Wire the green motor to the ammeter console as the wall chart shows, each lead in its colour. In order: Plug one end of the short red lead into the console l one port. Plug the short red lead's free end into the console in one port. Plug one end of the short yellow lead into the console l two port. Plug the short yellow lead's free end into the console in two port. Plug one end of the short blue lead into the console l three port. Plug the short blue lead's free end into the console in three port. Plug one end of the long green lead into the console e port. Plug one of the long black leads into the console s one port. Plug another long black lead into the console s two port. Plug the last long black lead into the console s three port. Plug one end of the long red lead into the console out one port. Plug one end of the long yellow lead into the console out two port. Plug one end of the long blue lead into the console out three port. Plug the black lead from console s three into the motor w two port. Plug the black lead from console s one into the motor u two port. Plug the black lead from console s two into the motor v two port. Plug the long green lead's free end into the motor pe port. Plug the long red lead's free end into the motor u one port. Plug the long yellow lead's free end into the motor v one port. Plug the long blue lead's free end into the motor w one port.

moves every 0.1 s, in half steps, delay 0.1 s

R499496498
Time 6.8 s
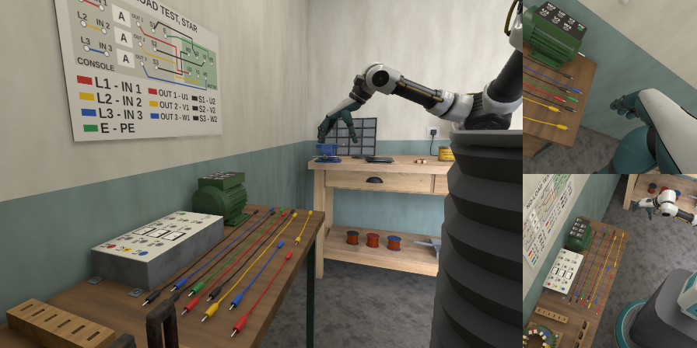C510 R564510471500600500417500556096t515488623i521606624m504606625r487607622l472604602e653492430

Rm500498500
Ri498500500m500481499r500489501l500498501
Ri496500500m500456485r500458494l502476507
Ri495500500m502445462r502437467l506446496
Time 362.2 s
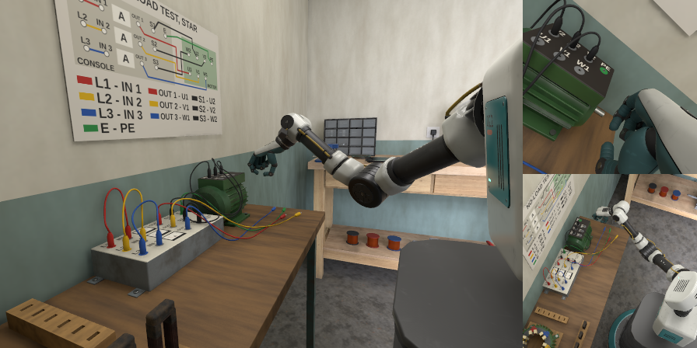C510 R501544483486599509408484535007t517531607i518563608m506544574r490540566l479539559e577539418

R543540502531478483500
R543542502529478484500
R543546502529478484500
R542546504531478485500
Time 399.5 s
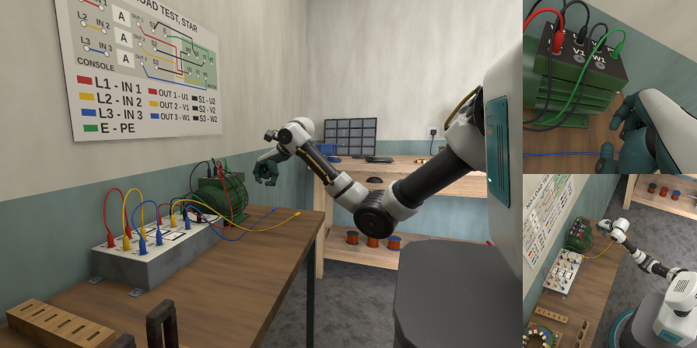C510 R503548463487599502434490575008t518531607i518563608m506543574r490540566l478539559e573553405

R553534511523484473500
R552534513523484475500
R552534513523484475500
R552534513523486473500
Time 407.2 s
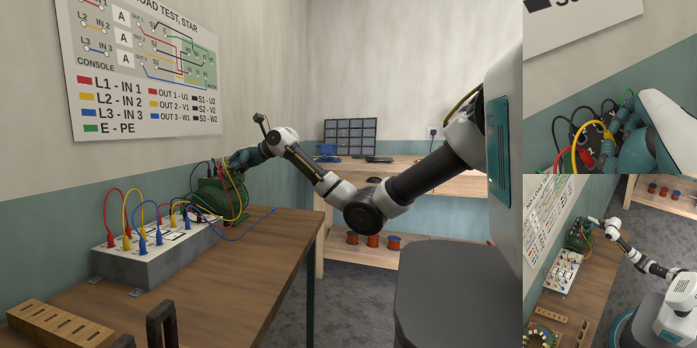C510 R470533461425560473462494592001t518535607i518556608m506545563r490543556l478542551e565550404

hold
hold
hold
hold
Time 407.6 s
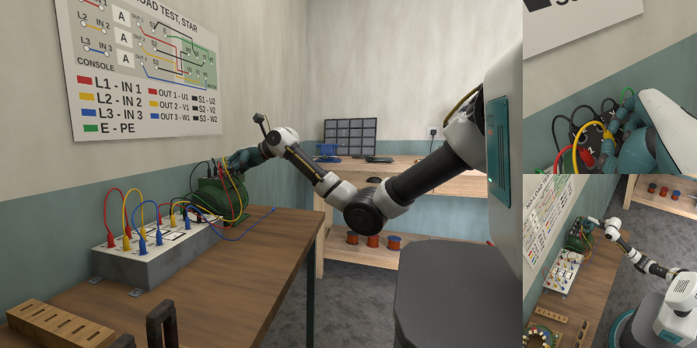C510 R470533461425560473462494593001t518535607i519556608m506545563r490543556l478542551e565550403

Rt501515492i502487492
Rt502517490i503485491
R500500498t502520488i503483489
R500506498t502522486i503481487
R500512498t501518489i503484490m500501499r499500499
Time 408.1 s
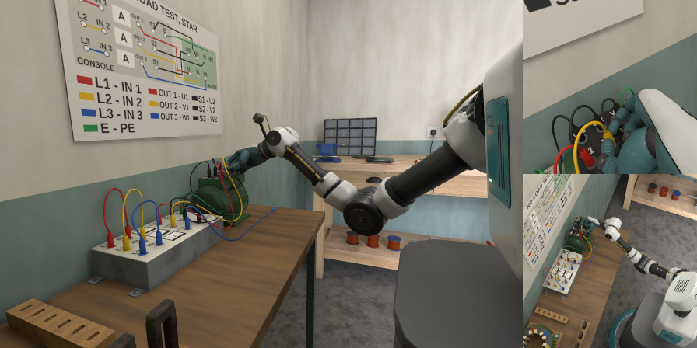C510 R470533461425560473462494593001t519535607i519556608m506545563r490543556l478542551e565550403

R501516496t501519489i504483489
R500516498t501521487i503481487
Rt501523485i504479485
hold
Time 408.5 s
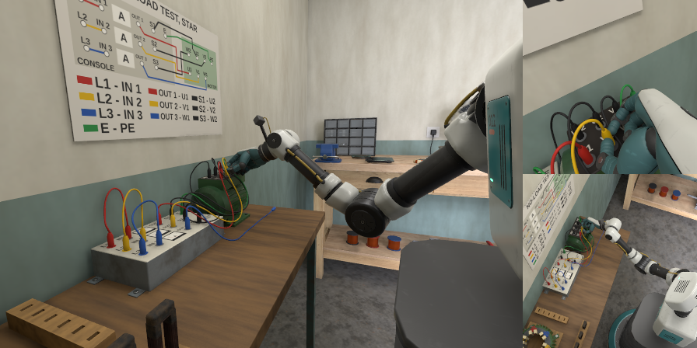C510 R470535461424560473462494592001t519535607i519556608m506546562r490543556l478542551e566551403

Rt501524484
hold
R499504498t501523485i504480485m500499501r500500501
R499502498t500516490i503487490m500499504r500498502l500499501
R499498498t498505497i500498497m500498508r500498506l501499503
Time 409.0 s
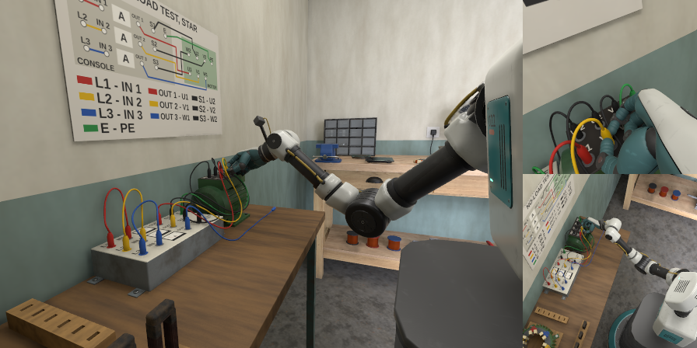C510 R470535461425560473462494592001t520535607i519556608m506545562r489543556l478542551e566551403

R499492498t498498500i499505500m500501508r500498508l501498507
R499486496501500496500t498497500i499506500m500499508r500499507l501498507
R499478496501500488500t498497500i499506501m500500505
R498474493503500478500t499498500r500500502
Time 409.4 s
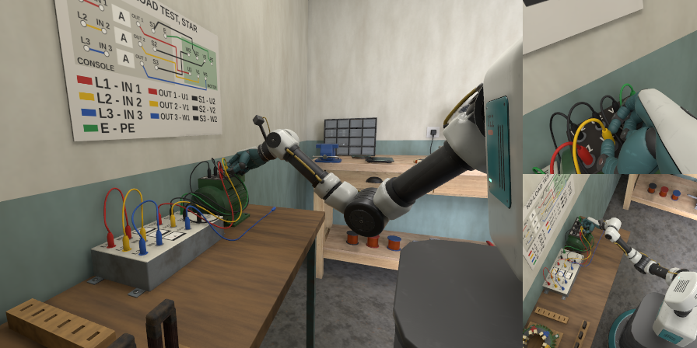C510 R470534461426562473462495592004t518533607i518561608m506544572r490540564l479539558e564549403

R498470493505500472500i500501500l500500501
R498472493504500474500t501505500i501495500r500500501
R499480496
R501488496500500494500i500495500
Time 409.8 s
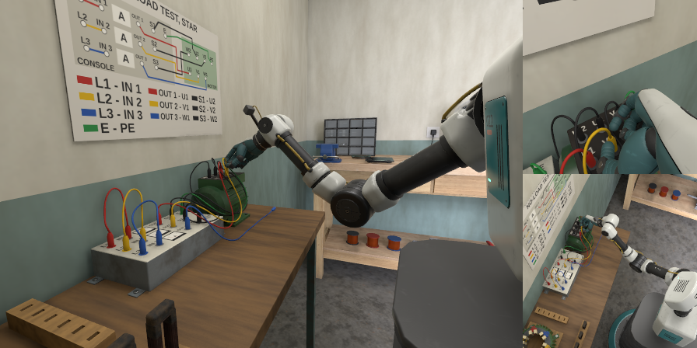C510 R470530460437574475462499592003t517534607i518560608m506544574r490540566l478539559e555543403

Ri500495500
Ri500495500
Ri501495500
R500500498t500496500i501495499
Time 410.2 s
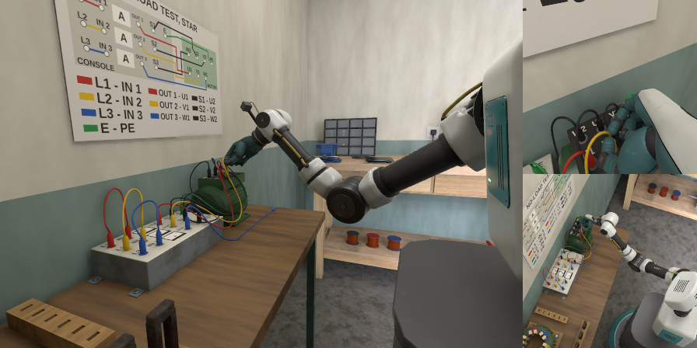C510 R470529460438574474462500592000t518537606i519555608m506544574r490540566l478539559e555542403

R500504498i501495499
R500508498i500495499
R501514496t500502499i500499499
R501520496t501514493i502490493m500500498r500500498l501501498
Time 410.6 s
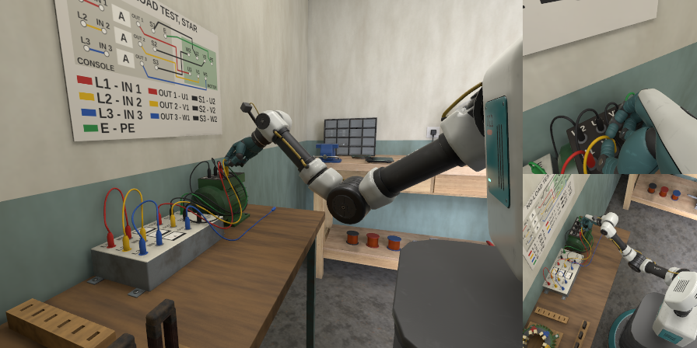C510 R470530461438574475462500592000t518533606i519550607m506544574r490540566l478539559e555543403

R501526494t502524486i504482486m500500497r500500497
R501532496t503527482i505479483m500500497l501501497
R501534496i505479483m500500497r500500497
R500538498499500498500t503526482m500500497r500500497l501500498
